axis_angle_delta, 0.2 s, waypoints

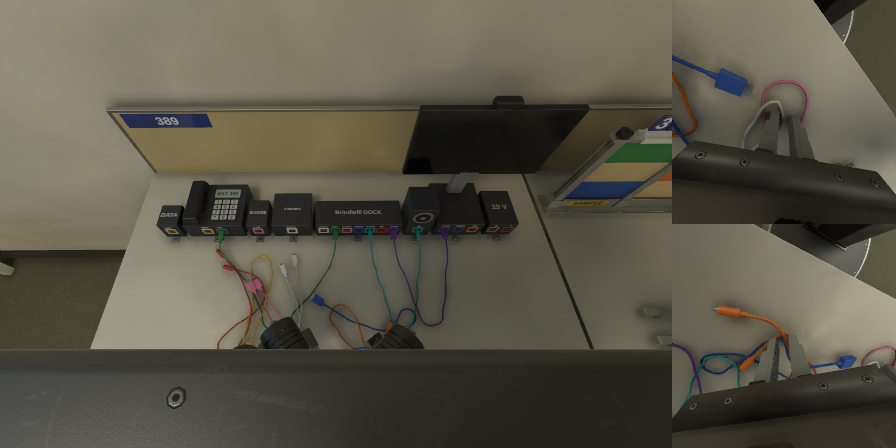R 209 -98 35, 7 5 -100, -58 81 0, 15. L 211 96 14, 0 1 -100, -51 86 1, 15. Base. Head 0 60. Camera 117 0 829, 50 0 -87, 0 -100 0

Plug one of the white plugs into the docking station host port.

right position: -0.1 -3.1 3.3; rotation: -0.12 0.24 -0.96 2.1; gripper: 3.0
left position: 0.0 0.0 0.0
base: 0.0 0.0 0.0
head: 0.0 -0.1
